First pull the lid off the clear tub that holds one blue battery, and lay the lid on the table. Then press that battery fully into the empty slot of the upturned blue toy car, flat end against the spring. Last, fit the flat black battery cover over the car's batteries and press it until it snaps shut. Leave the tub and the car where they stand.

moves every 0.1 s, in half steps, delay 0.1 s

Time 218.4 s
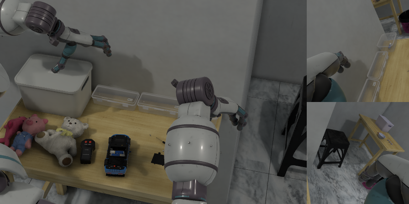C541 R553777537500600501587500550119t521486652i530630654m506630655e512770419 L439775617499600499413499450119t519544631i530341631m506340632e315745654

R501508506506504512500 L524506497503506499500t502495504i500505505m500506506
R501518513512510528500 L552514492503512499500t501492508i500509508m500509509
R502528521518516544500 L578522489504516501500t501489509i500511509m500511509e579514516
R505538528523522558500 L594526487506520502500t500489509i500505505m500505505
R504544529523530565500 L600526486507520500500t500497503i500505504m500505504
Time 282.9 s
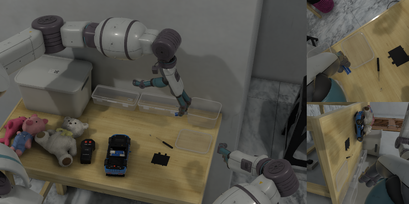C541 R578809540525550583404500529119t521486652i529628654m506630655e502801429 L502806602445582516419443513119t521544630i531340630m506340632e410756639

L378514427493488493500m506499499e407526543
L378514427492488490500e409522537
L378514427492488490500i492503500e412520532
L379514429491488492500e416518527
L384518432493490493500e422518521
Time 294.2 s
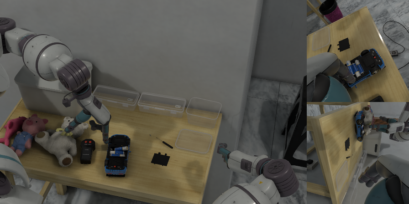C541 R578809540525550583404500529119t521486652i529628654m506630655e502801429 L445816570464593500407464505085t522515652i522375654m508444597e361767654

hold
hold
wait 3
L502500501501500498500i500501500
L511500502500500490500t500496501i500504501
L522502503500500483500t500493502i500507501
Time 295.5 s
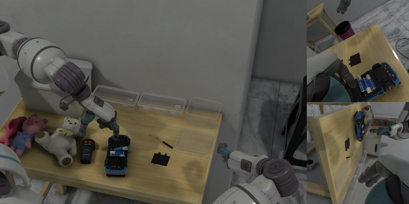C541 R578809540525550583404500529119t521486652i529628654m506630655e502801429 L456817571490600500401490506061t521498654i521388655m508446593e355770654

L543508508497504462500t500501500i500502500m500500499
L539508507498502464500t500499500i500504500
L533510506499502470500t500501499m500500501
L522520503500502478500
L512528501499500487500t500498500
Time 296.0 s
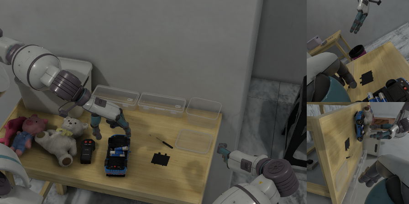C541 R578809540525550583404500529119t521486652i529628654m506630655e502801429 L467819573519598498402519508059t522497654i522390655m508446593e346775653

L504522501t500495500i500506500
Lt500483500i501518500m500500496
L500502500501500498500t500499500i500498500m501500500
Lm500500501
hold
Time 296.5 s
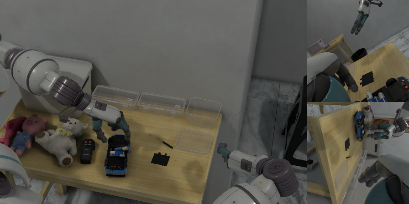C541 R578809540525550583404500529119t521486652i529628654m506630655e502801429 L468822573523597499403523508051t522491654i522393655m509446592e344778652

hold
hold
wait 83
L501504491
L501510484t500498500i500503500
L502514477501498503500t500497500m500500499
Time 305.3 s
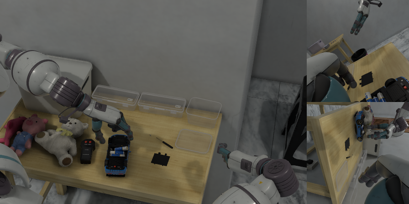C541 R578809540525550583404500529119t521486652i529628654m506630655e502801429 L469823572523597498403523508056t522494654i522390655m508446593e344778652

L500514478t500500499i500499500m501500500
L501516481t500499500i500501500m501500500
L501518491t500498500i500504500m500500499e507506497
L501514496499500497500t500499500i500500499m499500500
L498510499t500496500i500501500
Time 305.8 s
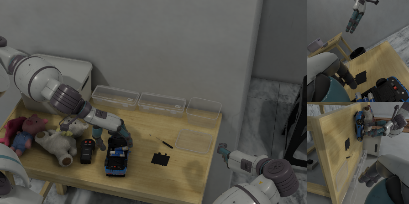C541 R578809540525550583404500529119t521486652i529628654m506630655e502801429 L469827568522598499403522507051t522491653i522394655m509446592e348783651

L496508502t500496500i500504500
L498504503501500503500t500495500i500508500
L497502505499500504500t500496500i500510500
L497502505499500504500t500496500i500505500
L497504505501500506500t500496500i500505500
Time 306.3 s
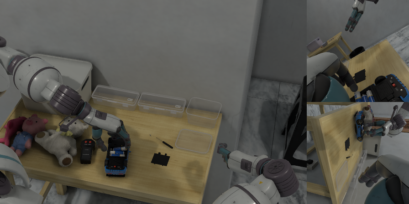C541 R578809540525550583404500529119t521486652i529628654m506630655e502801429 L468829568521598498402521507041t522485653i522402655m508446593e347782651

L499504504502500508500i500504500
L501502503502500508500t500496500i499500500
L499502502501500506500t500501500i500499500
L496502502499500504500t500497500i501505500m500500499
L496502502t500493499i501511499m501500496
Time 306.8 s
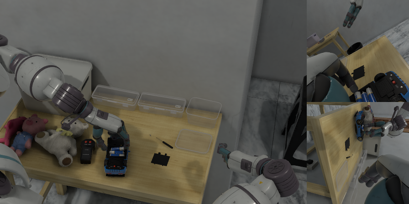C541 R578809540525550583404500529119t521486652i529628654m506630655e502801429 L467829569515599499401515508038t522483653i522403655m508446593e349781651

L496502502t500487498i501515498
L494502501501500503500i501512498m500500496
L494502501501500506500t501487498i502512498m500500496
L496502499502500508500t501486498i502514498m500500496
L497506501t500491499i501510499m500500496
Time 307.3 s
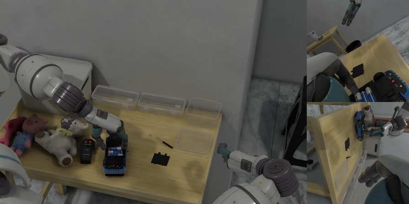C541 R578809540525550583404500529119t521486652i529628654m506630655e502801429 L466829570513599499401513507031t522478653i522407654m509445587e349781652

L497510501500500507500t500498500i500505499m500500496
L497512501500500510500t500502501i500503500m500500498
L500514500501500513500m500500501
L500514500500500510500
L499514502t500501500i501504500m500500503
